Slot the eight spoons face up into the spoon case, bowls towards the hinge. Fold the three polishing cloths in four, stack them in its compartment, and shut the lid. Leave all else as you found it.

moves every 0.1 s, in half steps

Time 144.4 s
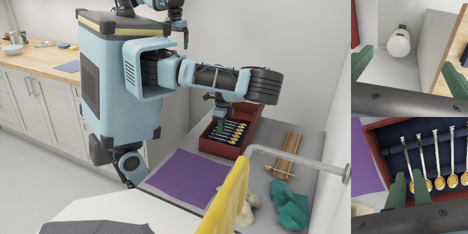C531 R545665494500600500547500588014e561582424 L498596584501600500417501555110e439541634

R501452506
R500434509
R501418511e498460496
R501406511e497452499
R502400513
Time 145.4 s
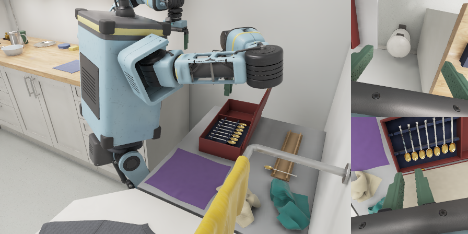C531 R551619494500600500547500588022e558564418 L498596584501600500417501555110e439541634

R555448453500502500500
R565460443e471500454
R572474437498502501500
R573486437
R576496437499502498500
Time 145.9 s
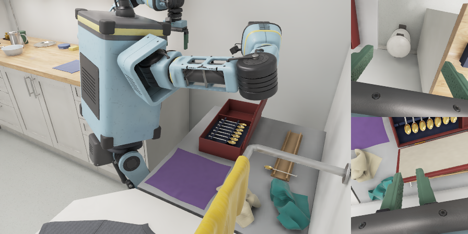C531 R570611478499600500548500588022e550566405 L498596584501600500417501555110e439541634

R578500437499504498500
R578502437
R578502437499502498500
R573510439499504498500
R567522442
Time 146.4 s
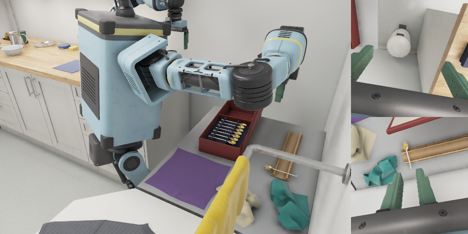C531 R591613461500600500551500586022e546570400 L498596584501600500417501555110e439541634

R559540444
R549558451
R537574462e498508496
R526584471
R517590480
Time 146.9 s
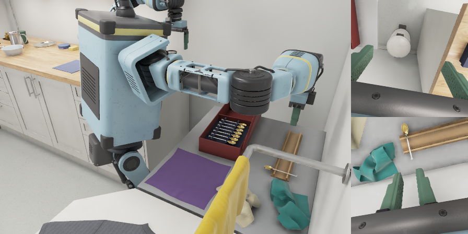C531 R602629451500600500551500586022e545573398 L498596584501600500417501555110e439541634

R510596488
R505598497
R503598501
R499596503
R497594504
